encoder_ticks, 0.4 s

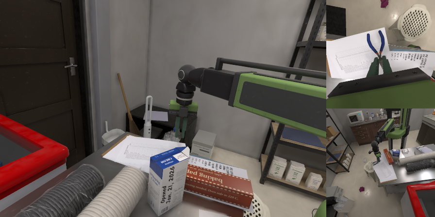R joints -19 94 0 -90 41, 631 199 902, 0 0 -100, -38 -92 0, 14. Torso joints 658. Camera 29 512 1263, 88 -33 -35, -32 -94 8
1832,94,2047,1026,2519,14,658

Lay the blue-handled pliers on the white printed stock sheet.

1833,94,2047,1027,2518,9,646
